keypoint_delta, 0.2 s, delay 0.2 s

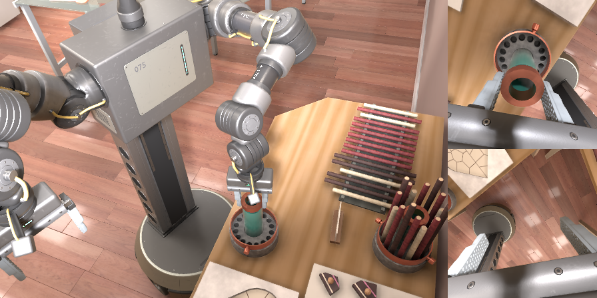R -358 565 322, 0 100 0, -70 0 -71, 110. L -8 835 584, 0 100 0, -99 0 16, 56. Base. Camera 1813, -7 73 68, 100 10 0

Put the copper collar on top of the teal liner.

R500500500 L500507501509501498490501501 B500500500
